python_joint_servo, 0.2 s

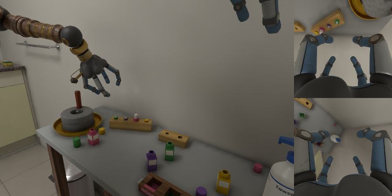R joints -59 99 74 130 -78 -86 5, 644 -269 521, 50 -2 -87, 18 -98 13, 120, tips 0 -70 179, 70 0 179, 0 70 179, -70 0 179. L joints 87 80 -117 142 31 -74 38, 527 381 215, 51 12 -85, -78 49 -40, 89, tips 0 54 179, 54 0 179, 0 -54 179, -55 0 179. Torso joints 557. Camera 213 -442 469, 53 78 -34, 83 -56 1
right.servo_j([-1.022, 1.722, 1.292, 2.269, -1.370, -1.506, 0.083])
right.gripper.move(0.120)
right.move_thumb(0.000, -0.070, 0.179)
right.move_index(0.070, 0.000, 0.179)
right.move_middle(0.000, 0.070, 0.179)
right.move_ring(-0.070, 0.000, 0.179)
left.servo_j([1.521, 1.392, -2.042, 2.479, 0.536, -1.294, 0.669])
left.gripper.move(0.089)
left.move_thumb(0.000, 0.054, 0.179)
left.move_index(0.054, 0.000, 0.179)
left.move_middle(0.000, -0.054, 0.179)
left.move_ring(-0.055, 0.000, 0.179)
torso.move(0.557)

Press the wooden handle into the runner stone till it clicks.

right.servo_j([-1.024, 1.722, 1.291, 2.270, -1.370, -1.507, 0.083])
left.servo_j([1.481, 1.301, -2.103, 2.473, 0.321, -1.342, 0.725])
left.gripper.move(0.090)
